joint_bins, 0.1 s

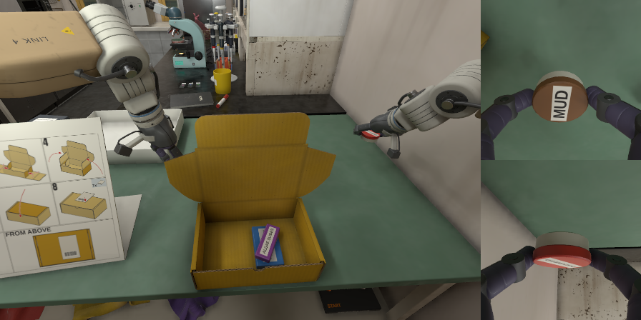R joints 114 40 -121 72 -43 -13 44, 669 -426 115, 72 -16 -68, 21 98 0, 42, tips 0 -29 145, 0 29 146. L joints 120 4 -120 58 -66 34 16, 544 131 113, 15 -14 -98, 67 74 0, 43, tips 0 29 146, 0 -30 146. Torso joints 383. Base. Head -3 38. Camera 122 -6 464, 78 -4 -62, -5 -100 0

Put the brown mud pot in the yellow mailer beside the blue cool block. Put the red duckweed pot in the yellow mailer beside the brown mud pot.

134 129 131 139 117 127 134 55 128 128 128 128 128 128 134 131 130 130 125 131 127 58 128 128 128 128 128 128 128 128 128 128 128 128
